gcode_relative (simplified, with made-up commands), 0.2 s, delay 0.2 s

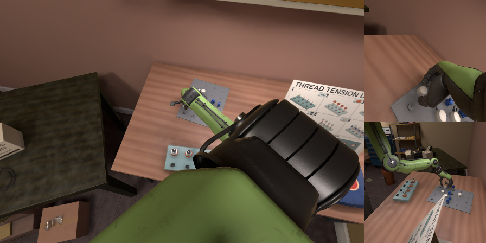R 479 -382 31, 0 0 -100, 81 -59 0, 34, tips 15 22 124, 24 71 125, 6 71 125, -10 41 66. Base. Head -40 62. Camera 99 -42 785, 36 -30 -88, -64 -77 0

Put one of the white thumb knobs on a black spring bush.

G91 G1 X0.0 Y-0.1 Z-1.2
